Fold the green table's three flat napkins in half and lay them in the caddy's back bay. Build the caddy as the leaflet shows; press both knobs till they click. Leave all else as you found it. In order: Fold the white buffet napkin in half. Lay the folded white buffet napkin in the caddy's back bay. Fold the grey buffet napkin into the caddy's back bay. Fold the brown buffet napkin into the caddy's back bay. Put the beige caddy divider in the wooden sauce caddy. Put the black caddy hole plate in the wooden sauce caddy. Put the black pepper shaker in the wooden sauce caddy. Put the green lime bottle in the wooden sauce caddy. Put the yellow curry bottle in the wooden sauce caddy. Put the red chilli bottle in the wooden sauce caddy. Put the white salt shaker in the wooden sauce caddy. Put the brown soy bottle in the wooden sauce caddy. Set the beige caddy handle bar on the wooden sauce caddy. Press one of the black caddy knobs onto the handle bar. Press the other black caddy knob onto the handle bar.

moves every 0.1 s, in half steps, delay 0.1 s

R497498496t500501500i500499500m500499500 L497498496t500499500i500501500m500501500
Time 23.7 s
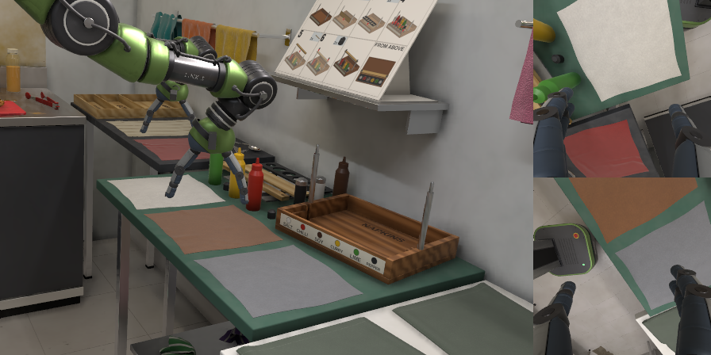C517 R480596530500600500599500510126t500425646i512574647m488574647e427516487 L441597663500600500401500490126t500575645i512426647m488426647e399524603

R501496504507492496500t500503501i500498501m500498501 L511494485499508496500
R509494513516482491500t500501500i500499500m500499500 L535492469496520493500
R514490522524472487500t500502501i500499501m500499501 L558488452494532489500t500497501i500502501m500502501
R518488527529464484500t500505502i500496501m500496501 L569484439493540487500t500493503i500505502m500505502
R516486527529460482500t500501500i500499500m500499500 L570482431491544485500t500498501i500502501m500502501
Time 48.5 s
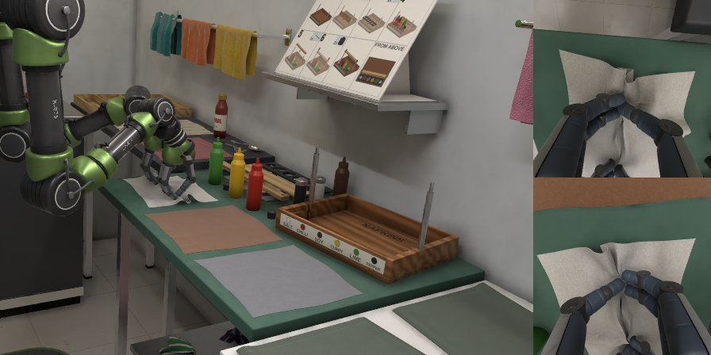C517 R452632628499600500414499448000t500494642i512508644m488509644e395609551 L434632656499600499585502552000t500502640i512496642m488492644e341609641

Rm500486494 Lm500514495
R500506500 Li500509496
hold
Lt500490495m500514494
R500504500 Lt500490495i500510496
hold
L500506500
Lt500489494m500513494
Li500510495
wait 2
R498496498 L500496500502500500500
R498486498 L500486500
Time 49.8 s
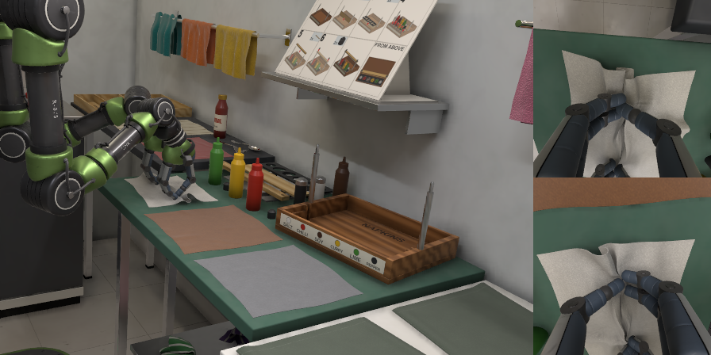C517 R452632628499600500414499448000t500494642i512508644m488509644e395609551 L434632656499600499585502552000t500501640i512497643m488494644e341609641

R498470498500500498500 L500470500
R498454498 L498454500502500498500i500511495
R496444499500498498500i500488495 L498444498
R496442499500498498500 L498442498502502498500m500511495
R498442498 L500440498t500489494
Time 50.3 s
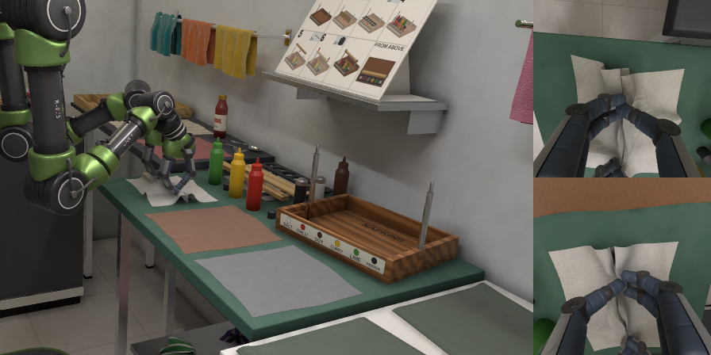C517 R452626628500600500415500448000t500495642i512507644m488507644e396609553 L434627656499600500585501552000t500500640i512497643m488496643e343609641

R500442498 L500442498
R500448498i500488495 L498448498500500500500t500506506i500499503m500499503
hold
R498482500 L498482498t500504504
Lt500497498i500504498m500505498
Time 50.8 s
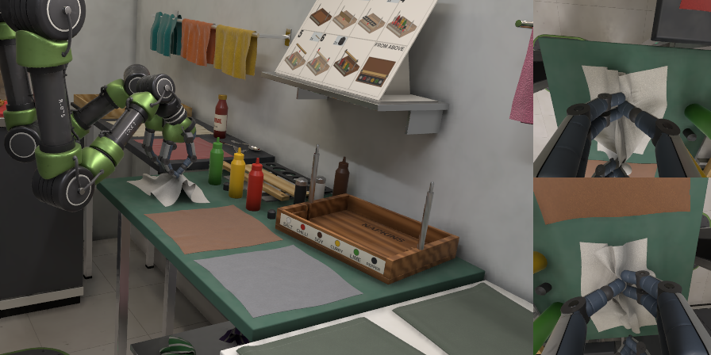C517 R452616628500600500415500448000t500495642i512507644m488507644e399608557 L435616656500600500586500552000t500504644i512495646m488495646e348608641

Lt500495498i500505498
Ri500488494 Lt500499499i500502499m500502499
hold
Lt500499500
hold
R498500498 Lt500499500i500501500
R498506498 L498502498t500502500i500498500m500499500
R498514498 L498504498t500507501i500493501m500493501
R500524498 L498508498t500508501i500492500m500492500
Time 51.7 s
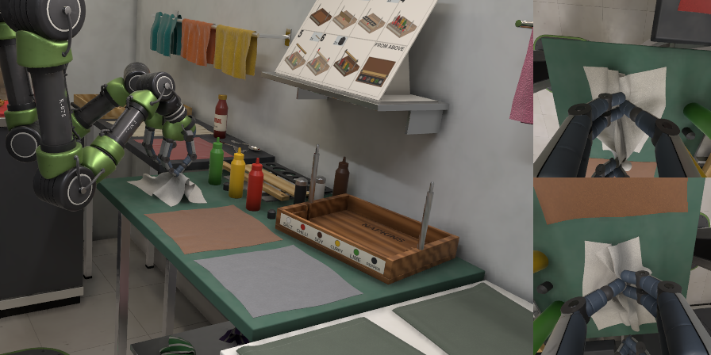C517 R452616628500600500415500448000t500495642i512507644m488507644e399608558 L435616656500600500586500552000t500505644i512496646m488496646e348608641

R500530498 L498510500t500508501i500492500m500492500
R500534498 L498512500t500506500i500493500m500493500
R498536498 L498512498t500506500i500494500m500493500
R498536498500500502500 L498512498498500502500t500505500i500494500m500494500
R498536498 L498512498t500507500i500493500m500493500
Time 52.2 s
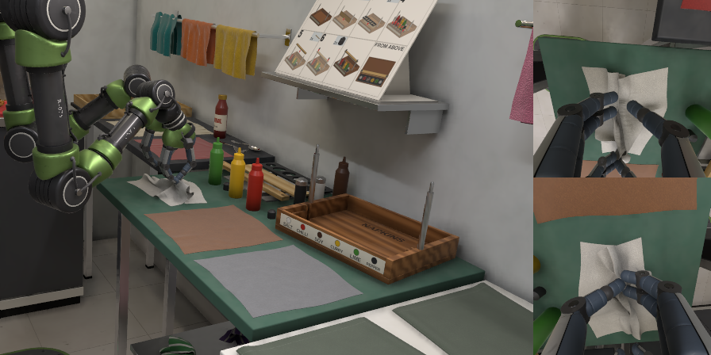C517 R452621628500600499415500447000t500495642i512507644m488507644e398609555 L434618656500600500586500552014t500516645i512485646m488485646e347608641

R498536498 L498512498
R498534500 L500512500t500505500i500495500m500495500
R498532500 L498510500
R498526500 L498508500t500503500i500497500m500497500
R498520498500502500500 L498506498
